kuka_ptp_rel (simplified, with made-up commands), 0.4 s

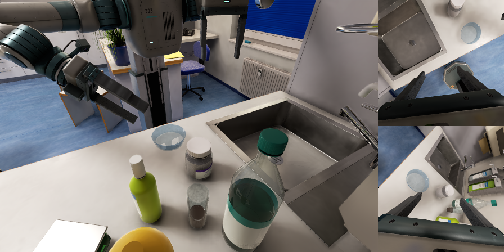R joints 102 80 -107 111 -65 37 -89, 612 -358 1083, 50 60 -62, 76 3 65, 125. L joints 109 14 -92 94 -71 91 -129, 563 -19 1160, 0 0 -100, -49 -87 0, 104. Torso joints 753. Camera 1010 -472 1326, -66 46 -60, 59 81 -2

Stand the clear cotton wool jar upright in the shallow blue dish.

R: PTP_REL {A1 -7.77, A2 -1.43, A3 -1.24, A4 0.23, A5 8.95, A6 -16.89, A7 5.97}
R: GRIP(121.4)
L: PTP_REL {A1 -2.88, A2 -4.03, A3 -0.15, A4 -1.54, A5 -2.59, A6 -1.29, A7 -7.09}
L: GRIP(98.0)
